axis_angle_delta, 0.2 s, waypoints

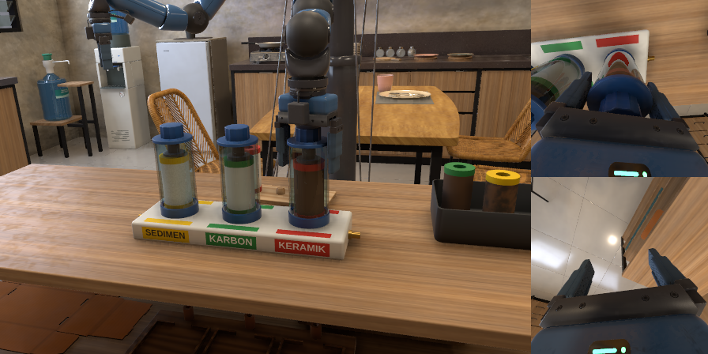R 620 -150 294, 0 0 -100, 0 100 0, 94. L 355 695 159, 0 0 -100, -58 82 0, 90. Base. Camera 732 1419 409, -35 -88 -32, -92 39 -4

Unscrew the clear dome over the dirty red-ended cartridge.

right position: 0.0 0.0 0.0
left position: 0.0 0.0 0.0; rotation: 0.00 0.00 -1.00 26.4
base: 0.0 0.0 0.0
